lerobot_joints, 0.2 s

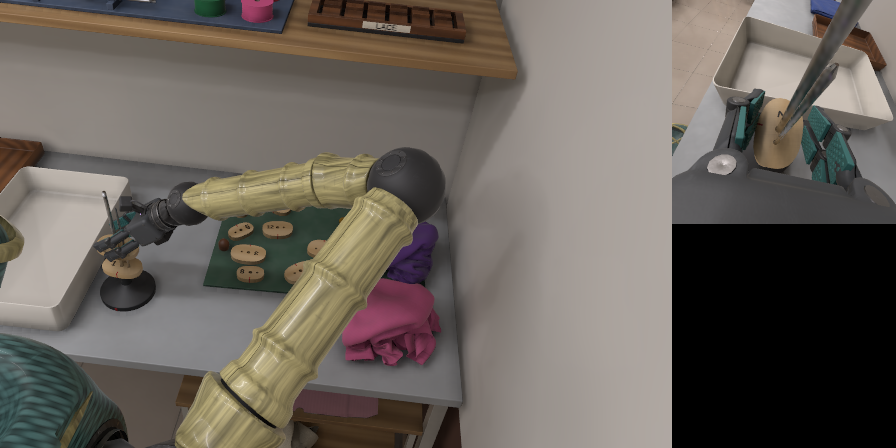R joints 122 30 52 120 -25 -13 -55, 617 124 167, 2 79 -61, 100 -3 0, 59. Torso joints 562. Base. Camera -204 -415 1058, 74 6 -67, 15 -99 8
{"j1.pos": 122.2, "j2.pos": 30.2, "j3.pos": 52.2, "j4.pos": 119.8, "j5.pos": -25.1, "j6.pos": -13.4, "j7.pos": -55.3, "grip.pos": 53, "t1.pos": 562.1, "forward.pos": 0.0, "left.pos": 0.0, "turn_left.pos": 0.0}

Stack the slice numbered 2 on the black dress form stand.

{"j1.pos": 119.7, "j2.pos": 29.7, "j3.pos": 51.2, "j4.pos": 119.7, "j5.pos": -26.2, "j6.pos": -11.6, "j7.pos": -56.5, "grip.pos": 50, "t1.pos": 562.1, "forward.pos": 0.0, "left.pos": 0.0, "turn_left.pos": 0.0}
